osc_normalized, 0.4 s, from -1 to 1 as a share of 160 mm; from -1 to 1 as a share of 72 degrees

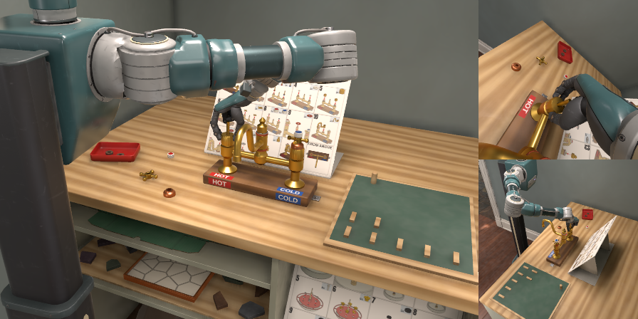R 494 -182 999, -1 -1 -100, 14 99 -1, 29, tips 15 24 124, 24 68 125, 5 69 125, -10 42 56, -22 42 51. Base. Camera -636 -498 1512, 87 22 -45, 25 -97 2

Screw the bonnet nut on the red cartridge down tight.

[0.003, -0.003, -0.007, -0.004, 0.004, -0.398, 0.71, 0.000, 0.000, 0.000, 0.000, 0.000, 0.000, 0.000, 0.000, 0.000, 0.000, 0.000, 0.000, 0.000, 0.000, 0.000, 0.000, 0.000, 0.000]
